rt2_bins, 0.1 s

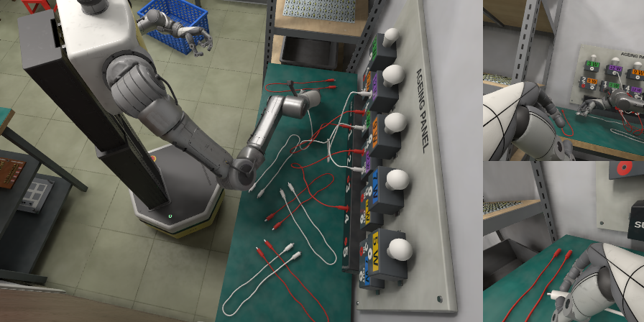R 684 -118 848, 9 68 -72, 99 -16 -2, 0, tips 18 38 122, 19 61 124, 7 48 68, -11 46 60. L 360 187 940, 17 -84 -52, -90 8 -43, 11, tips 17 -32 122, 18 -70 124, 7 -47 80, -11 -44 71. Base. Camera 142 -787 1868, 15 42 -90, 92 -38 -2

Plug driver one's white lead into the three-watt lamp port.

0 130 124 146 133 131 122 255 128 128 128 128 127 128 128 128 128 128 128 128 128 128 128 128 128 128 228 128 128 128 128 128 128 128 128 128 128 128 128 128 128 128
